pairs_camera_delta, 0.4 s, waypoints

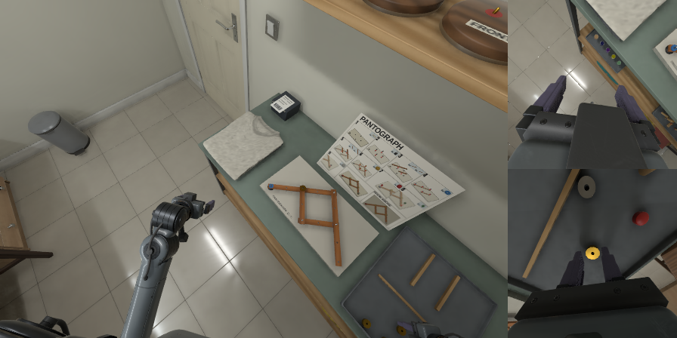R 513 553 646, 0 43 90, -5 90 -43, 34. L -207 121 721, 9 -4 100, 98 21 -8, 94. Base. Camera 860, 0 -43 -90

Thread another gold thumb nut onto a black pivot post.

R: position x=+0 y=+7 z=+14 rotation rx=+0.0 ry=+0.1 rz=+0.0 | L: position x=+0 y=+0 z=+0 | base forward=+0 left=+0 turn_left=+0.0
